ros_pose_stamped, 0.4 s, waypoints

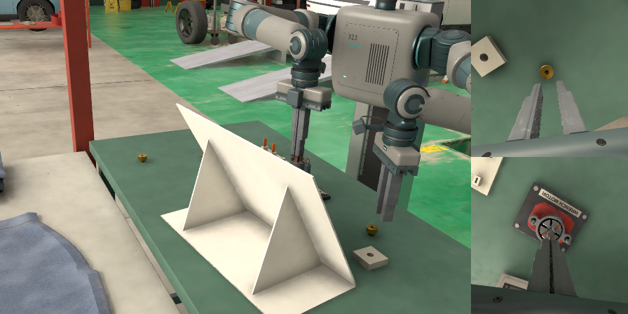R 625 114 124, 0 0 -100, -3 100 0, 2. L 635 366 57, 0 0 -100, -66 -75 0, 22. Camera 1553 751 564, -68 -62 -39, -69 73 5
right_pose: {position: {x: 0.6248, y: 0.1140, z: 0.1242}, orientation: {x: 0.017, y: -1.000, z: 0.000, w: 0.000}}
right_gripper: {position: 0.0015}
left_pose: {position: {x: 0.6346, y: 0.3661, z: 0.0571}, orientation: {x: 0.935, y: -0.354, z: -0.001, w: 0.002}}
left_gripper: {position: 0.0223}

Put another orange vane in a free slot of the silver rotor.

right_pose: {position: {x: 0.6200, y: 0.1012, z: 0.1104}, orientation: {x: -0.333, y: -0.943, z: 0.001, w: 0.001}}
right_gripper: {position: 0.0000}
left_pose: {position: {x: 0.6346, y: 0.3660, z: 0.0572}, orientation: {x: 0.935, y: -0.354, z: -0.001, w: 0.002}}
